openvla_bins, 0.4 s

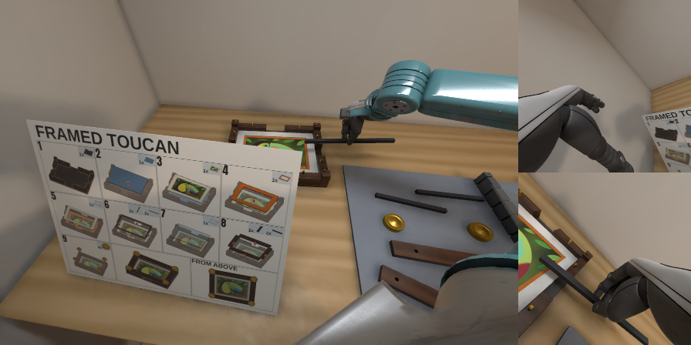R 247 -95 583, 4 66 75, 7 -75 66, 5, tips 15 37 124, 24 57 126, 6 57 125. L -297 -74 32, -15 42 89, 44 84 -32, 96, tips 15 12 123, 21 -106 124, 4 -106 125. Base. Head -28 49. Camera 458, 0 -66 -75

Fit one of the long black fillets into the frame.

63 105 147 129 131 124 0 128 128 128 128 128 128 128 128 128 128 128 128 128 128 128 255 128 128 128 128 128 128 128 128 128 128 128 128 128 128
